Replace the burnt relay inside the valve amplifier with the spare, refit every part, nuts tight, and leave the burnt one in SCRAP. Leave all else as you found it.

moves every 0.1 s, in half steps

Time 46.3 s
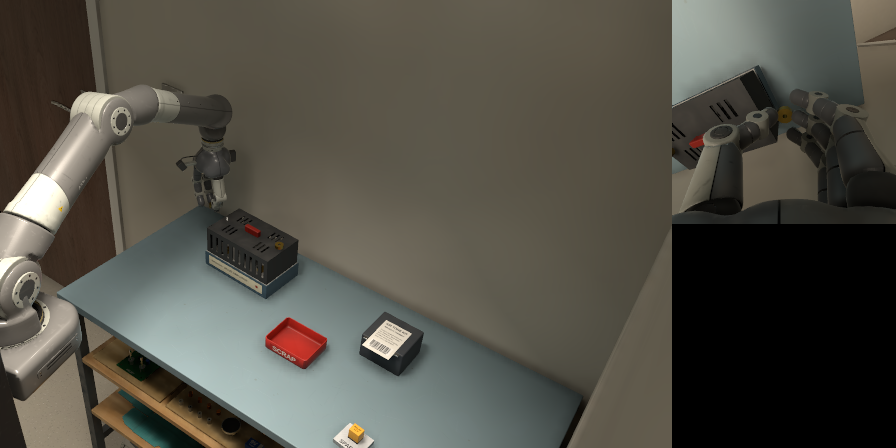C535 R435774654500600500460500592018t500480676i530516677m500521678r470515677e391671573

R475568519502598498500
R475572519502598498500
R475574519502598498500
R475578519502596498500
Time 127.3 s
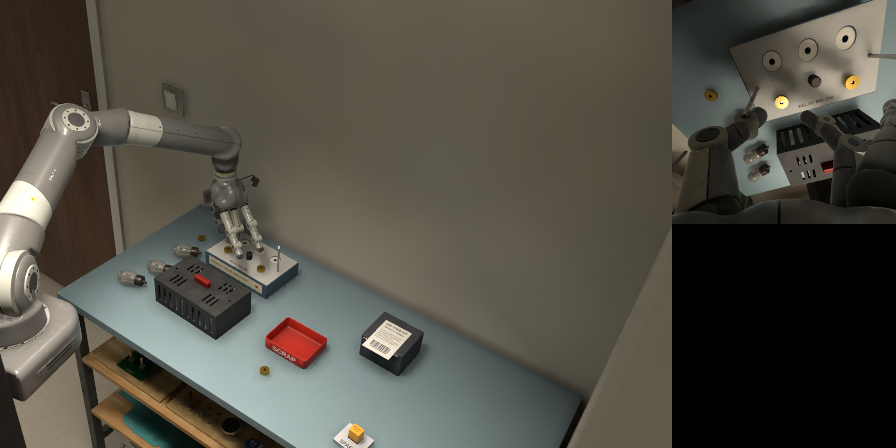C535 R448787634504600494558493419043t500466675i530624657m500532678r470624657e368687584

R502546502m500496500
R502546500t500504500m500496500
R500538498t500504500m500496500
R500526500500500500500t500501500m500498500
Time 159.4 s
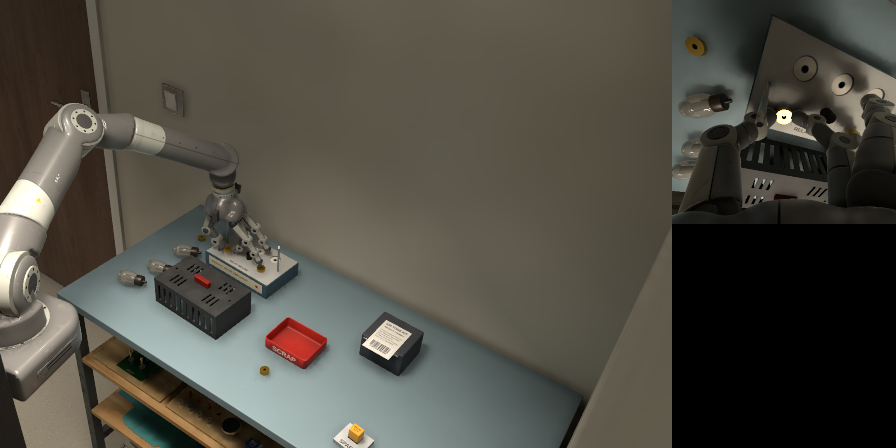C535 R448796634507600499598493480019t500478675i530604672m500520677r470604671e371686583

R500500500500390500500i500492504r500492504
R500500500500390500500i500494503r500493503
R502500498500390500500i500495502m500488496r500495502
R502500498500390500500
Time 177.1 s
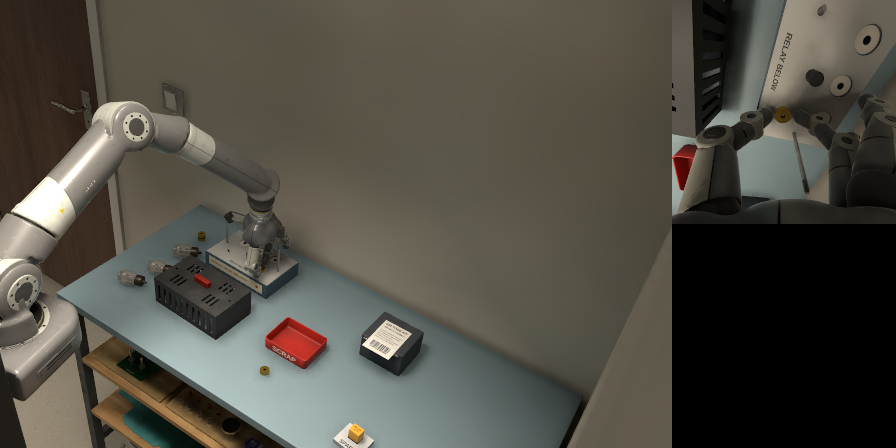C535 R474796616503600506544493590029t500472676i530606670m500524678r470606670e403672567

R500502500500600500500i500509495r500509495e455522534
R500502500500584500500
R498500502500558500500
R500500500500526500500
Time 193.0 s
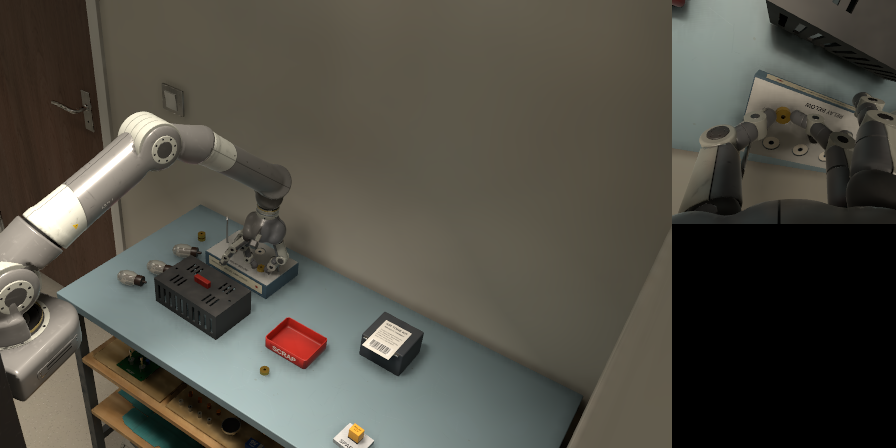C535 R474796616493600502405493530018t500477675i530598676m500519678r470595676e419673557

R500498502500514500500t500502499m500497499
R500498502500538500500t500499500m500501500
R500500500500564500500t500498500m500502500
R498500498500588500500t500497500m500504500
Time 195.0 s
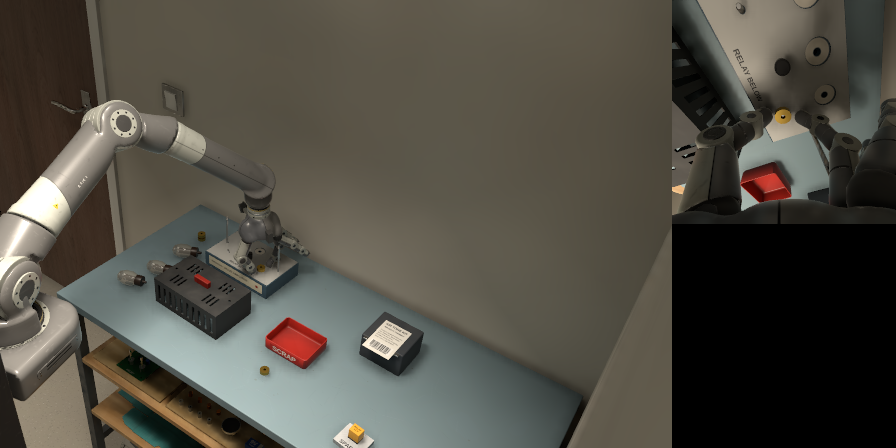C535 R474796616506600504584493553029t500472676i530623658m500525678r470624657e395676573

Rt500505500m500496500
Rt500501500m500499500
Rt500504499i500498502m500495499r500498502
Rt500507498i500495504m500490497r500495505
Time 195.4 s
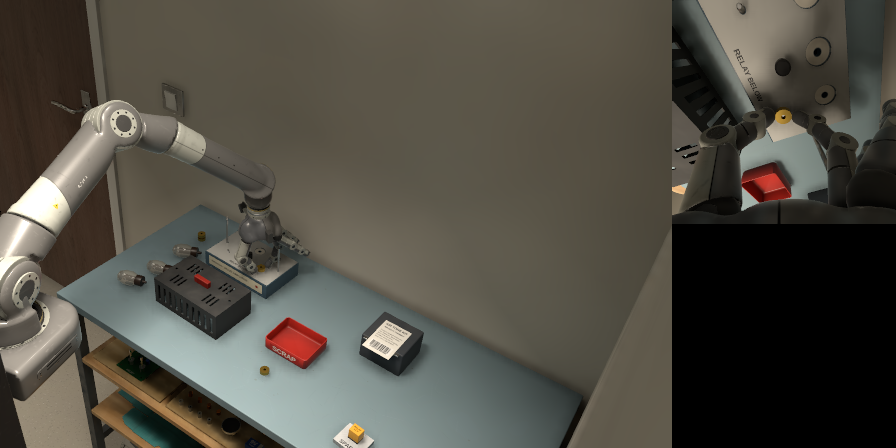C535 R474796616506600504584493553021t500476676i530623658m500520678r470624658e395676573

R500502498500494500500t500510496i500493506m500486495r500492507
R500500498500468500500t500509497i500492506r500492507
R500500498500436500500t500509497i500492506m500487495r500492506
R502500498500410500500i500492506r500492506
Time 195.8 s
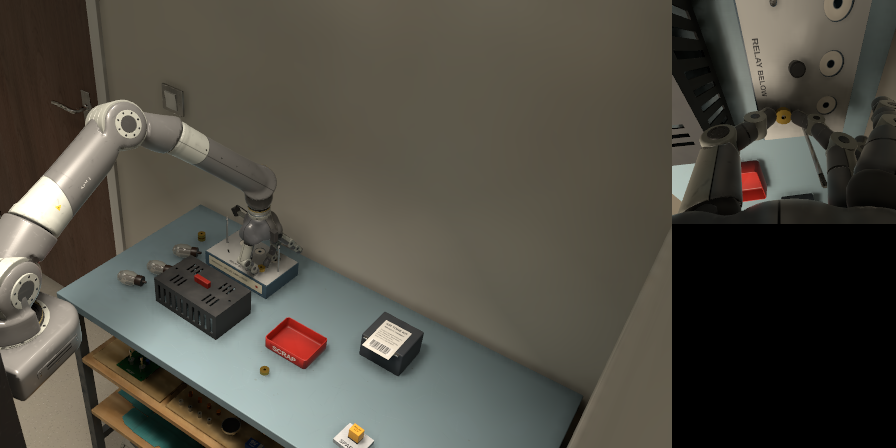C535 R473796616504600505562493579019t500478675i530614665m500520677r470614666e398674571

R502500500500396500500i500492505r500493505
R502500500502392500500i500492505r500493505
R502500500502390500500i500492505r500496503e542492469
R502500500500390500500i500492505r500498501
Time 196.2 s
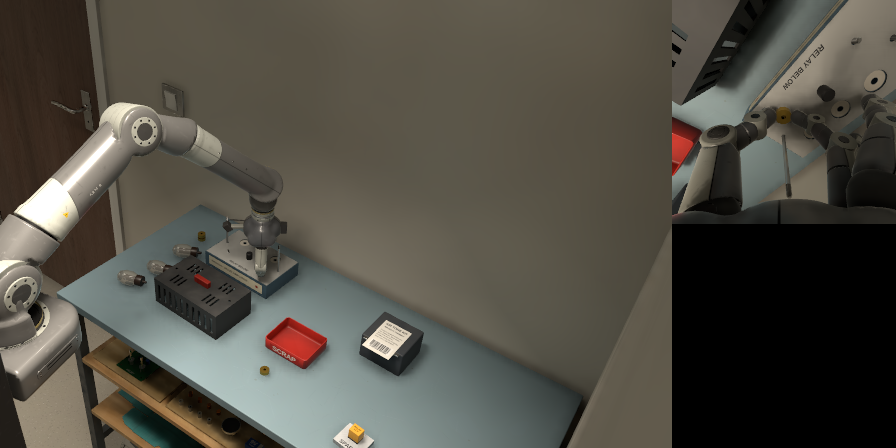C535 R473796616499600507483493598018t500478675i530604671m500519677r470607671e408671564

R500500502500390500500i500492504
R502500502500390500500i500492504r500501499
R502500502500394500500
R500500502500406500500
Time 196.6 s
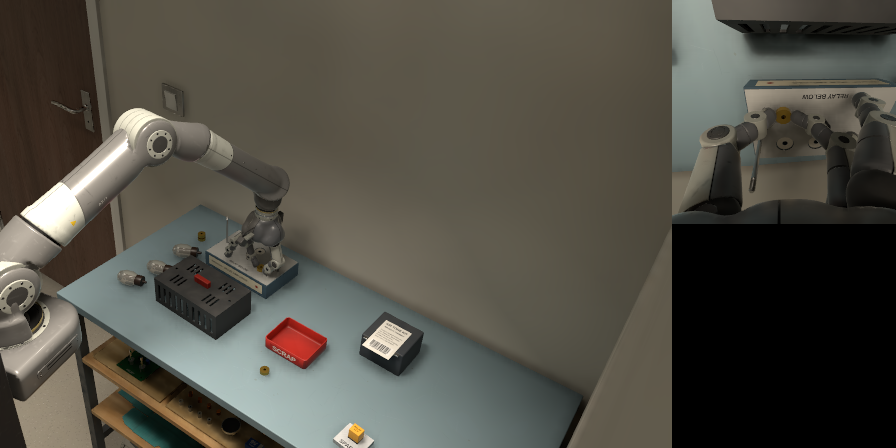C535 R474796616495600504417493555018t500477675i530596676m500519677r470603674e417671558

R500500502500424502500
R500500502500456502500
R500500502500486500500
hold
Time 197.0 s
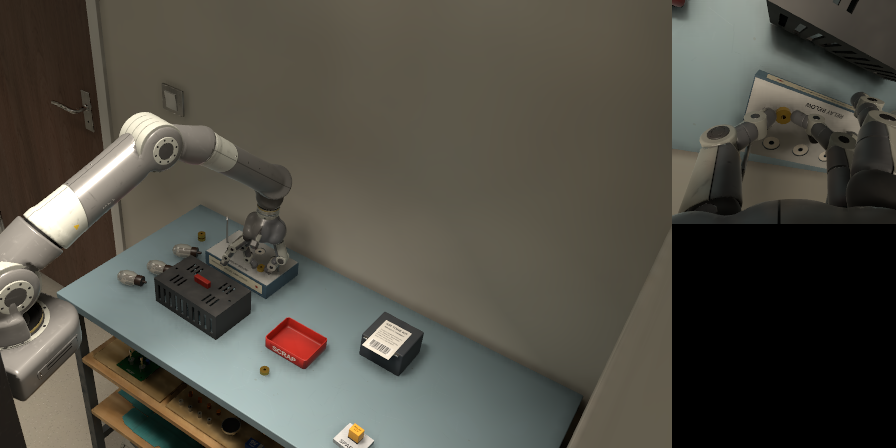C535 R474796616493600502405493530018t500477675i530595676m500519677r470603674e420673556

hold
R500500502500504500500t500505499m500494498r500503498
R498498502500512500500t500501500m500499500r500501500
R498498502500538500500t500498500m500501500e485496510
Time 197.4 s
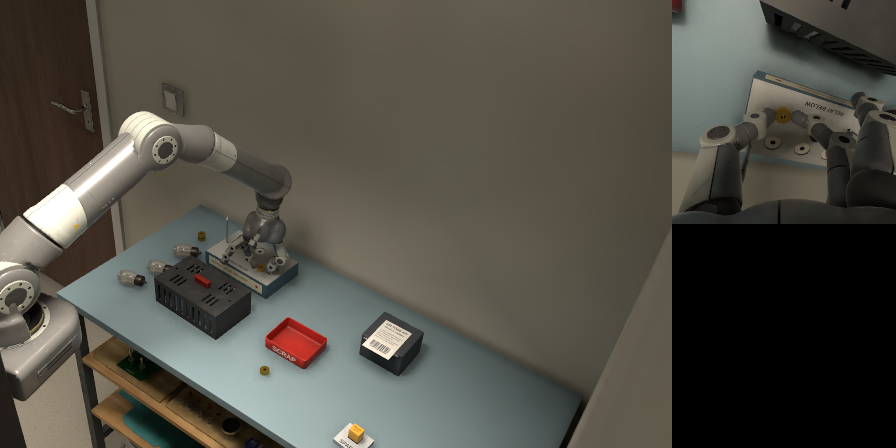C535 R474796616494600503408493537020t500476676i530595676m500520677r470603674e419673556

R500500500500566500500t500497500m500503500
R498500500500588500500m500504500r500500501
R498500498500602500500t500498500i500502499
R500500498500608500500i500504498r500502499
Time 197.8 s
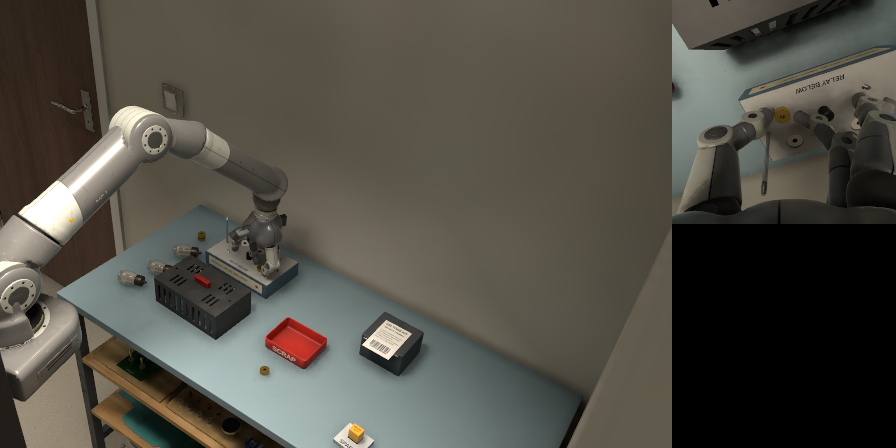C535 R473796616497600506453493588026t500474676i530596676m500523677r470601674e414671560

R500502500500608500500t500499499e460498529
R500502500500608500500i500511494m500501500r500509494
R500500500500608500500t500499500i500515492m500501500r500508495
R498500498500608500500i500513492r500508495
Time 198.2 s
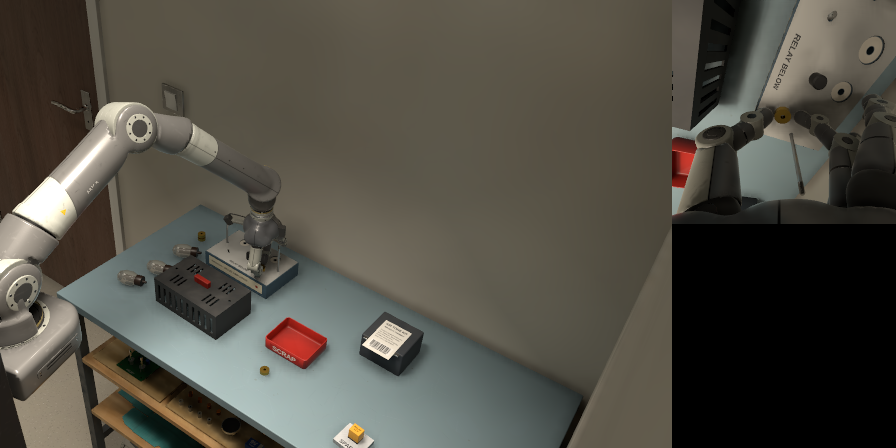C535 R474796616502600507534493594028t500473675i530610669m500524677r470608670e405671566

R498500500500606500500i500508494r500507495
R500500502500592500500i500505496m500501500r500507494e457522533
R500502500498572500500i500507495r500510492
R500500500498542500500i500507495
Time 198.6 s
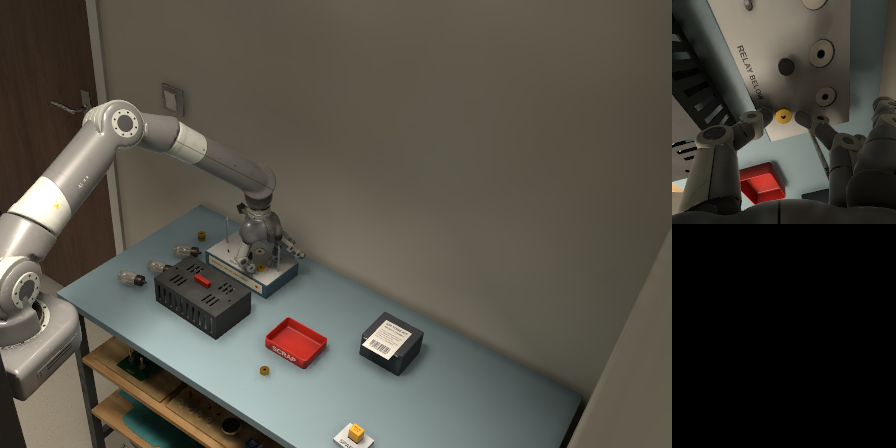C535 R474796616506600504583493555029t500472676i530618663m500525677r470614666e396675573

Rt500499500r500509493
Ri500503498r500508493
Ri500503498r500505496
Rt500503501i500503497m500497501r500506495
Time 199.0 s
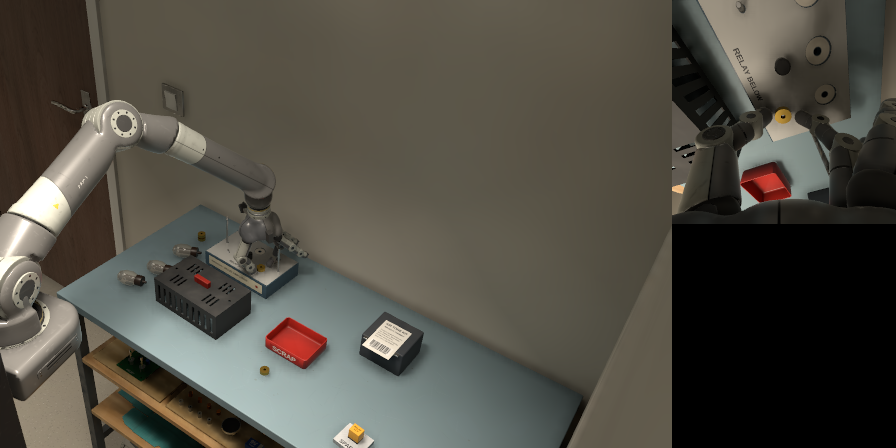C535 R474796616506600503584493553030t500472676i530623659m500525677r470620661e396676573

Rt500504501i500502498
Rt500505500m500496500
Rt500502499
R500502502t500505498i500502498m500493498r500500499
Rt500508497i500498502m500488496r500496503
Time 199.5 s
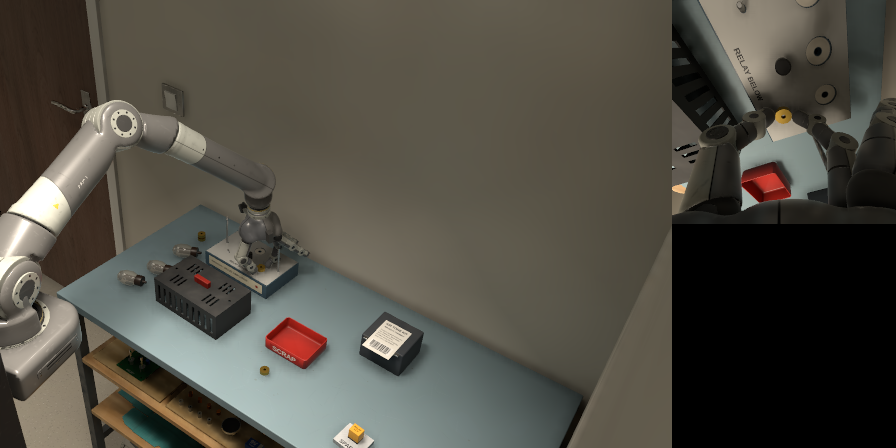C535 R474796616506600503584493554022t500476676i530621660m500521678r470623659e396676573

R500500500502496500500t500510497i500494505m500486495r500492506
R500500500502468500500i500492506r500493505
R500500500500436500500i500492506r500496503
R502500498500410498500i500493505r500499501
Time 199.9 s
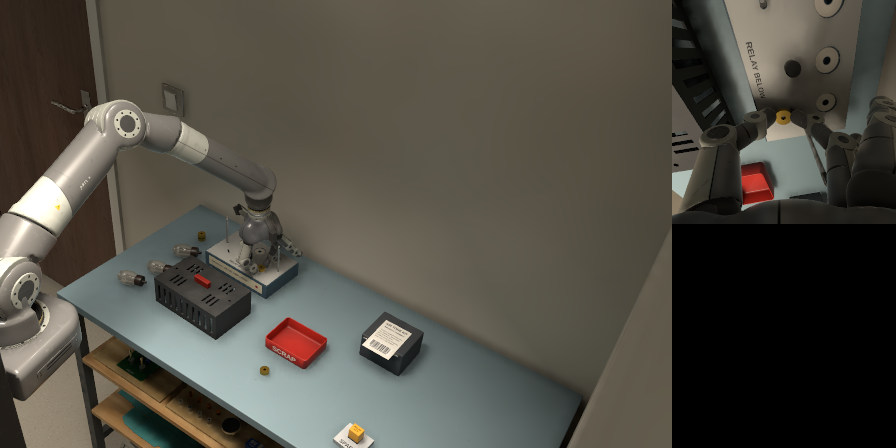C535 R473796616504600505568493573018t500477675i530613666m500519677r470608670e399674571

R502500498500396500500i500493505
R502500498500392500500i500494504r500500499
R502500500500390500500e542494471
R502500500500390500500i500499500r500499501
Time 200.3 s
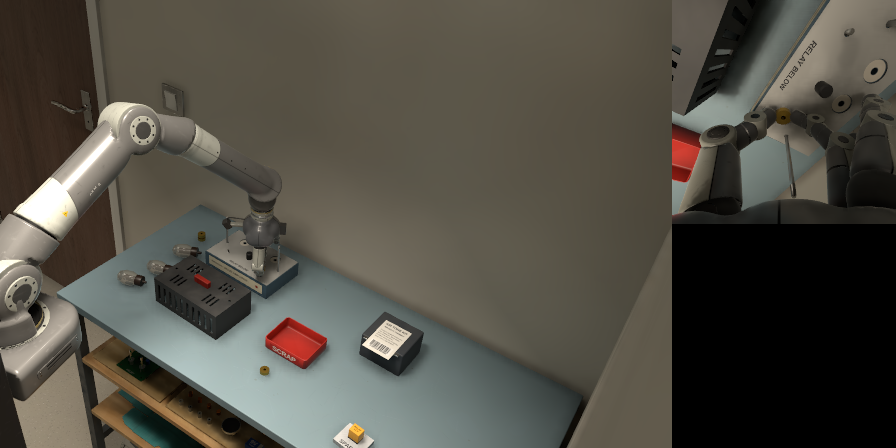C535 R473796616500600507494493600018t500477675i530606671m500518677r470607670e408670564

R502500500500390500500i500499500r500493504
R502500502500390500500i500498501r500493504
R502500502500394502500i500495503r500497502
R500500502500406502500t500509497i500495503r500497501e526512485
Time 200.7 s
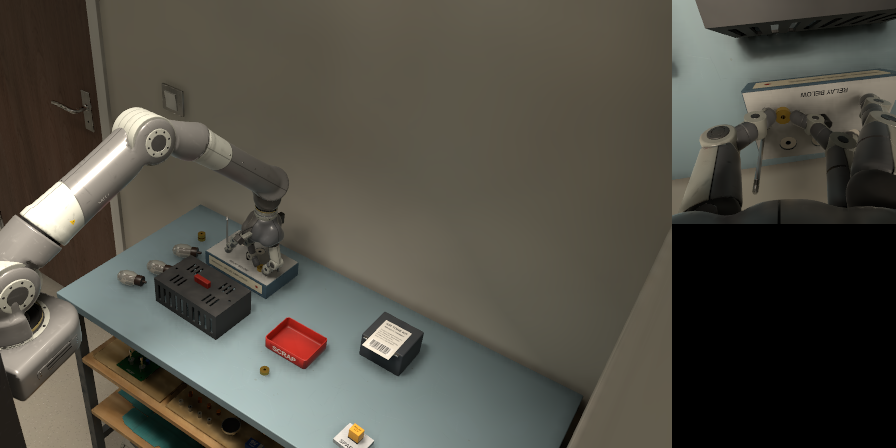C535 R474796616495600504422493562017t500478675i530603673m500518677r470602673e417672558

R500500502500424500500
R500500502500456500500r500499500
Rr500497501
hold
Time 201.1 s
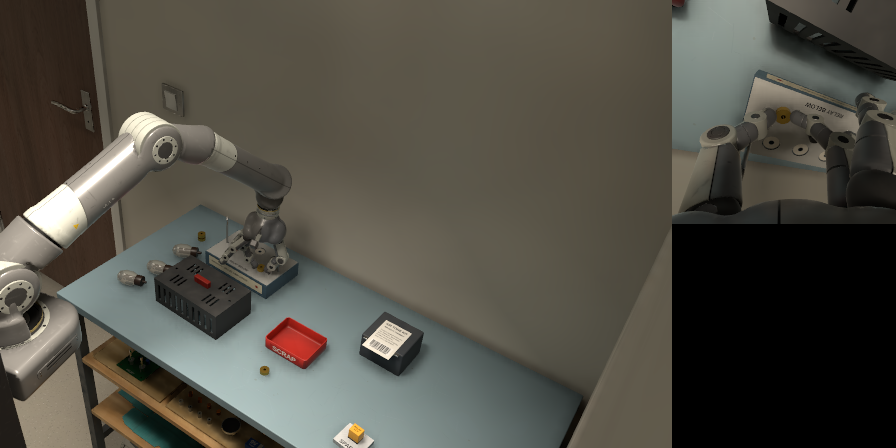C535 R474796616493600502405493530017t500478675i530600674m500518677r470599674e419673557

Rr500496502
Rt500507498m500491497
R500500502500504500500t500502499m500497499r500501500
R500498500500512500500t500499500m500501500r500502499
R498498500500538500500t500498500m500502500
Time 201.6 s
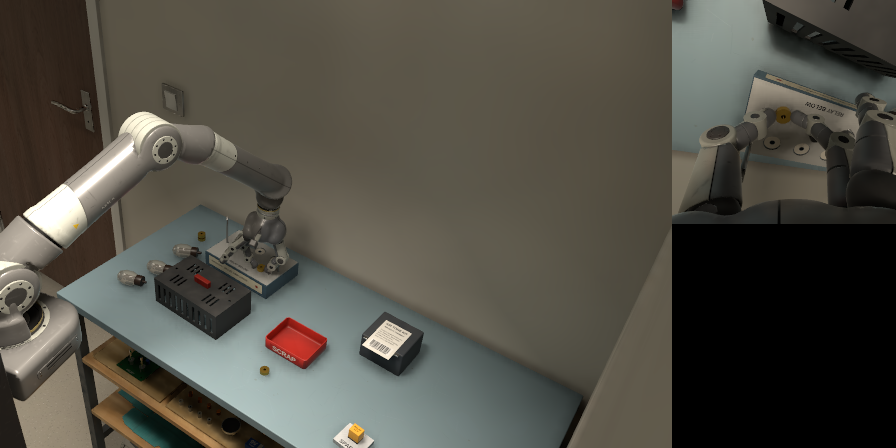C535 R474796616493600502406493534019t500477675i530600674m500519677r470597676e419673557

R498500502500566500500t500497500m500503500
R498500500500588500500t500497500m500503500
R498500500500602500500e465492522
R500500498500608500500t500498500
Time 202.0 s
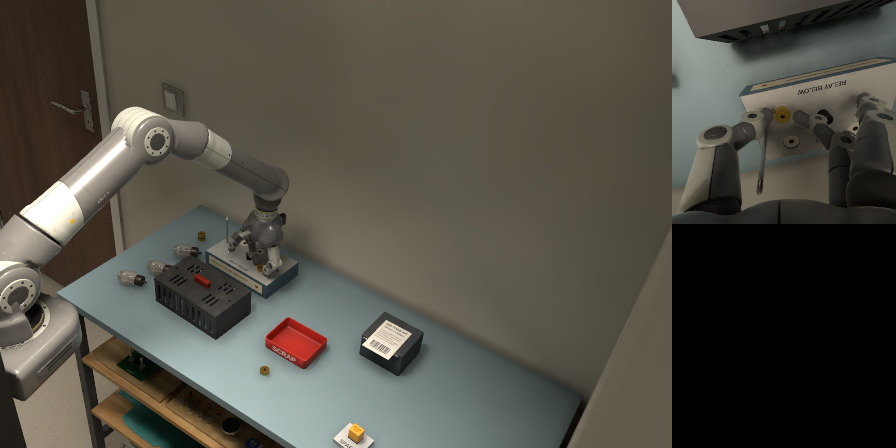C535 R474796616496600506444493583026t500473676i530600674m500523677r470598675e414671560

R500502498500608500500t500499500i500511493m500502500r500512493
R500500498500608500500i500514491r500517490
R500500500500608500500i500514491m500502500r500516490
R498502500498608500500i500511492r500511492e451514538
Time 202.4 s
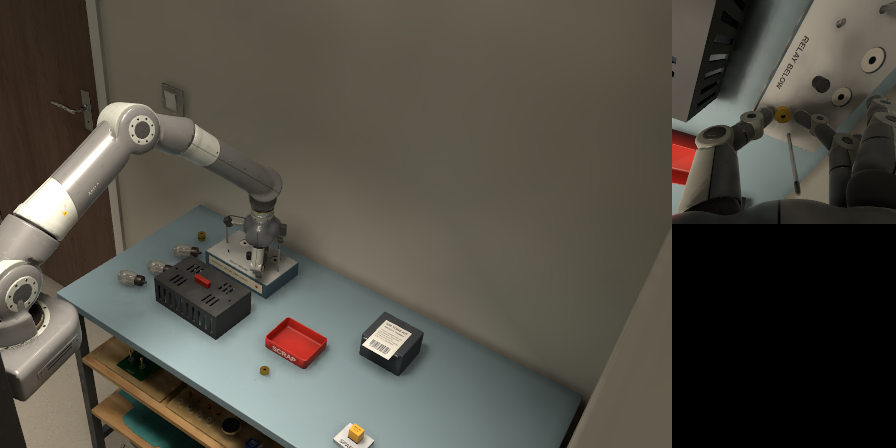C535 R474796616501600507524493597029t500473676i530613666m500525677r470613666e406671566

R498502500498604500500t500499500i500509493r500509493
R498500502500592500500
R500500500500574498500
R500500500500542498500
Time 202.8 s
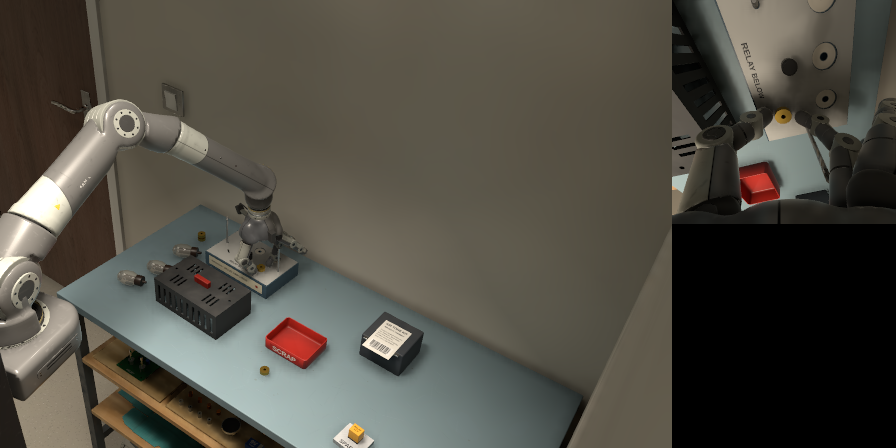C535 R474796616506600504581493558030t500472675i530622660m500525677r470621660e397675572

Ri500502498r500502498
hold
Rm500501501
Rt500503501i500502498m500497501r500502498
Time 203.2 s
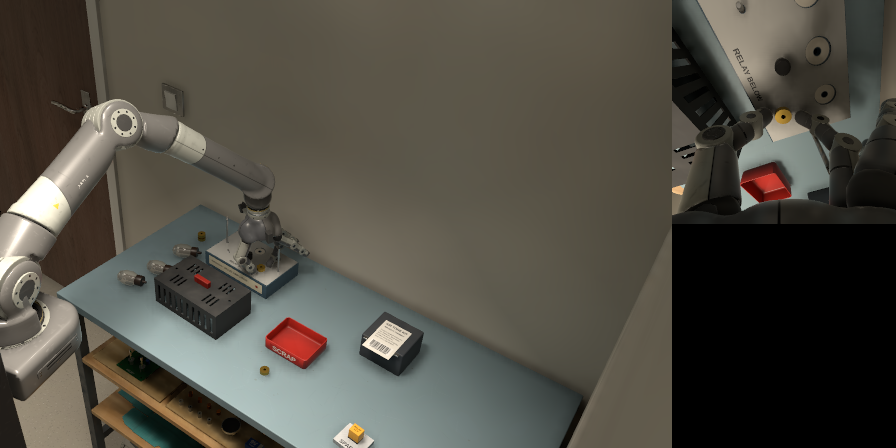C535 R474796616506600504584493553030t500472675i530623658m500526678r470623658e396675573

Rt500504500m500496500
Rt500504500m500495500
Rt500501500m500498500
Rt500504499i500498502m500494498r500498502
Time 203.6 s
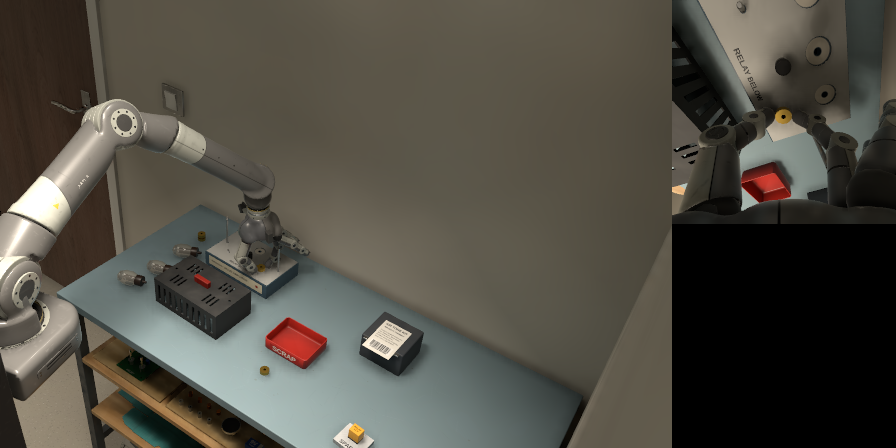C535 R474796616506600504584493554023t500475676i530624657m500521678r470625657e396675573

Rt500507498i500493506m500489496r500495505
Rt500510497i500493506m500486495r500493506
R500500500i500492506r500492506
R500500500500494500500i500492506r500492506
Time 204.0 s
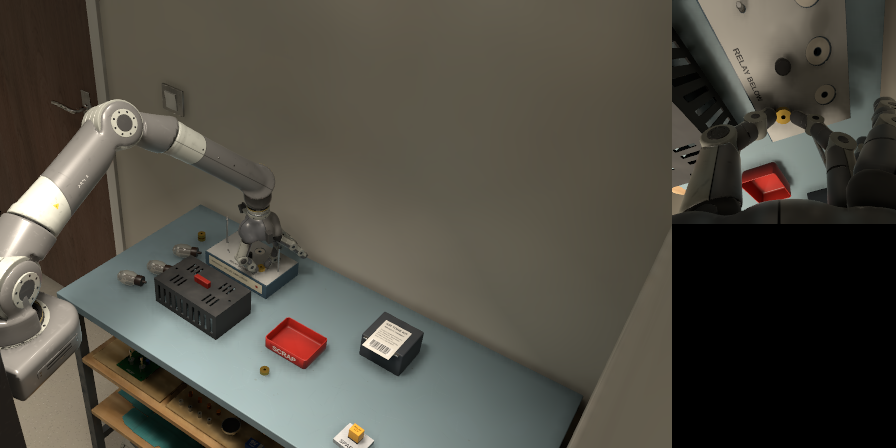C535 R474796616506600504584493554017t500478675i530616664m500518677r470616664e396675573

R500500500500468500500t500508497i500492506m500487495r500492506
R500500500500436500500i500492505r500492505
R500500500500410500500i500492505r500492505e534484474
R500500500500396500500i500492505m500487496r500492505
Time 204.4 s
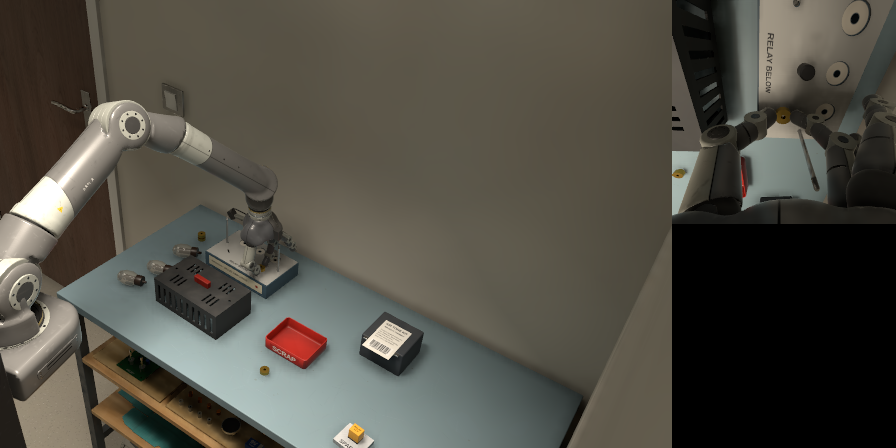C535 R474796616504600506544493589017t500478675i530606671m500518677r470607670e401672569

R500500500500392500500i500492505r500492505
R502500500500392502500i500493504r500492504
R500500500500390502500
R500500500500390500500r500496502e537504477
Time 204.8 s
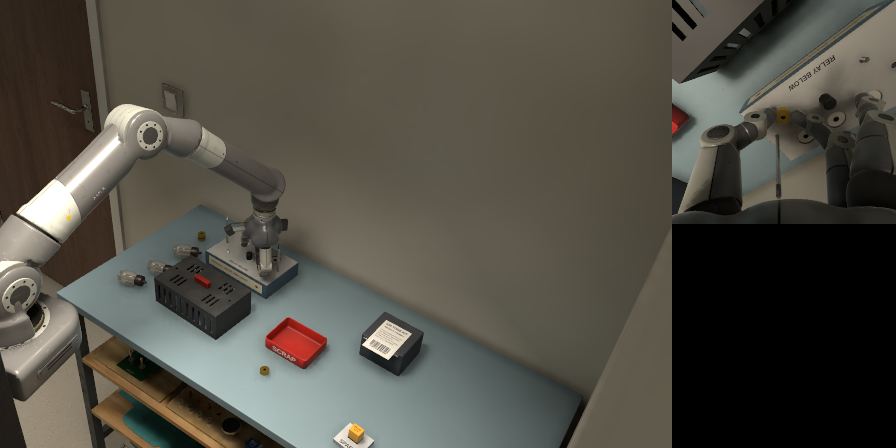C535 R474796616497600506463493592017t500478675i530599675m500518677r470598675e411671562

R500500500500390500500r500496502
R500500500500394500500
R500500502500406500500
R500500500500424500500
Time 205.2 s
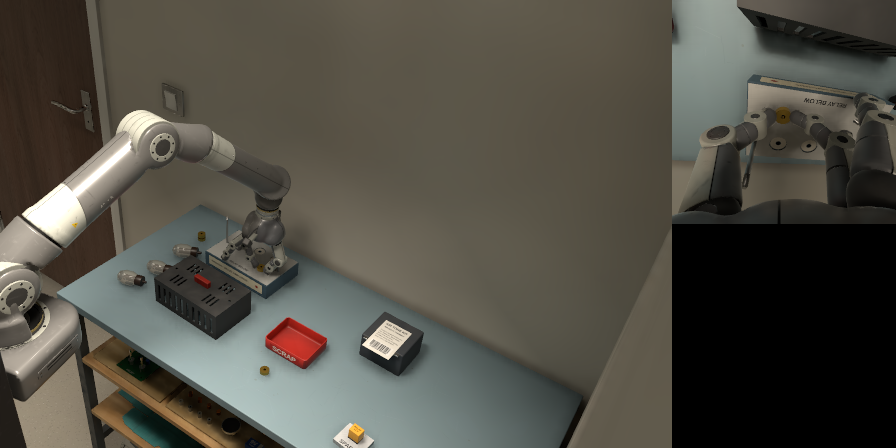C535 R474796616494600503409493541017t500478675i530598675m500518677r470595677e418672557

R500500500500458500500
R500500500500488500500
hold
hold
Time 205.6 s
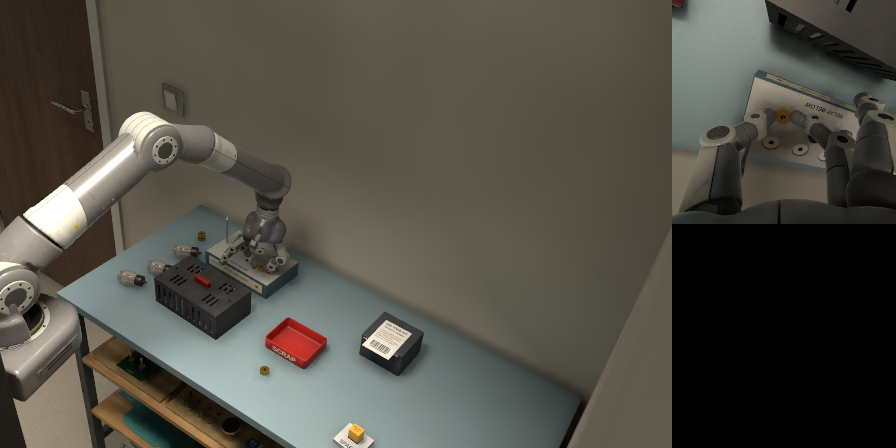C535 R474796616494600502405493530017t500478675i530598675m500518677r470595677e420673556

R500500502500504500500t500504499m500494498
R500498502500512500500t500501500m500499500
R500498500500538500500t500498500m500501500
R500500500500566500500t500497500m500503500
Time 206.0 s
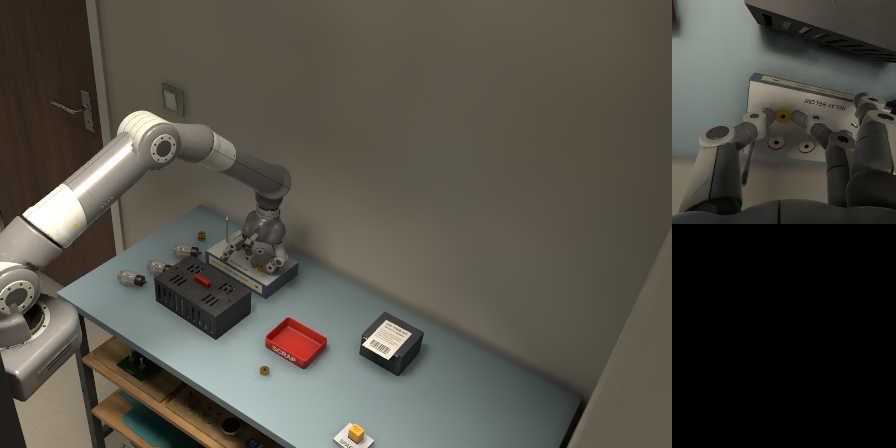C535 R474796616494600503413493549021t500476676i530598675m500520678r470595677e419672557

R498500500500588500500t500496500m500504500e473492519
R498500500500600500500
R500500500500606500500
R500502498500608500500i500512493m500503500r500514493
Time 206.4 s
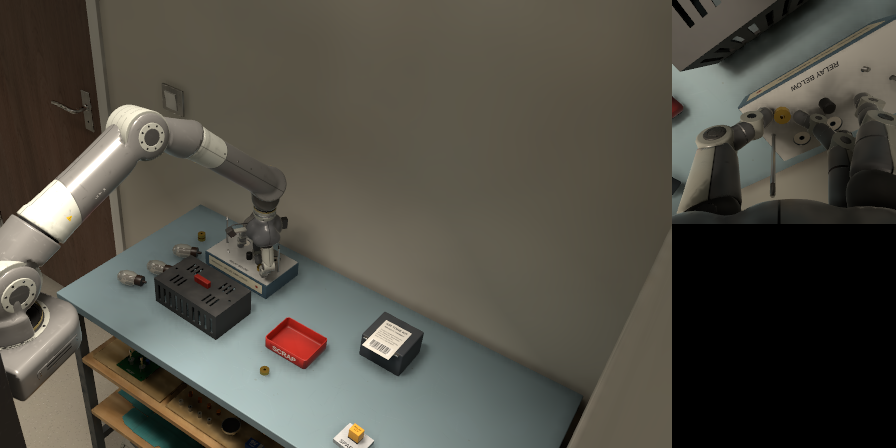C535 R474796616498600507472493596027t500473676i530599675m500523678r470595676e412671561

R500500498500608500500i500515491r500517491e454500530
R498500500500608500500i500514491r500516491
R498502502500608500500i500510493r500511492
R500502500500606500500i500509493r500509493
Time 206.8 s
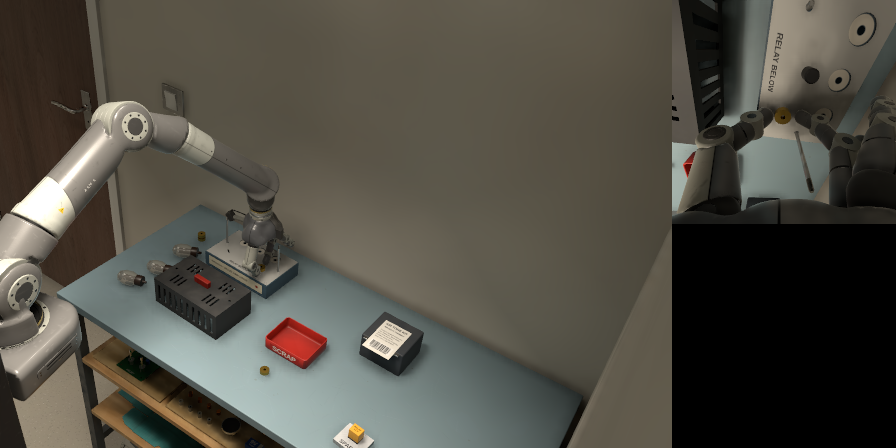C535 R474796616503600506552493585029t500473676i530616664m500525678r470614666e403672568

R500500500500592500500r500505496
R498502500498574500500t500499500r500510492
R500500500500542498500r500508493
R500500500500514498500i500501499r500505496
